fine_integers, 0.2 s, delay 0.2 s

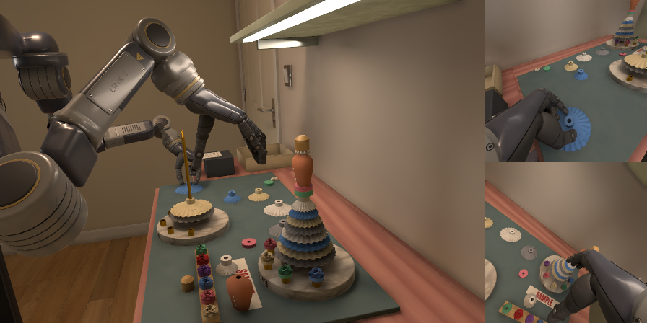R 499 -197 1079, 0 0 -100, 100 0 0, 96, tips 15 -12 123, 21 106 124, 4 106 125, -13 107 122, -28 104 102. L 425 321 879, -15 -48 -87, -96 29 1, 20, tips 15 -22 125, 15 -71 126, 7 -43 74, -10 -40 66, -22 -39 60. Base. Camera 422 -805 1245, 16 95 -27, 98 -19 -7
49906,-19693,107926,-22210,-22198,21,9600,1492,-1203,12306,2112,10564,12424,394,10632,12533,-1255,10667,12163,-2816,10435,10224,42489,32056,87884,16038,-21557,4205,1981,1511,-2241,12455,1490,-7134,12601,660,-4310,7437,-978,-4003,6619,-2150,-3918,5995,0,0,0

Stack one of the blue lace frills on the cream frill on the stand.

49911,-19719,107918,-22212,-22201,-2,9600,1492,-1200,12307,2112,10562,12425,393,10631,12533,-1256,10666,12164,-2816,10434,10224,42550,31983,87826,15929,-21655,4269,746,1519,-3020,12458,1589,-5953,12517,656,-4326,7375,-982,-4028,6585,-2101,-3879,5928,-1,-3,0
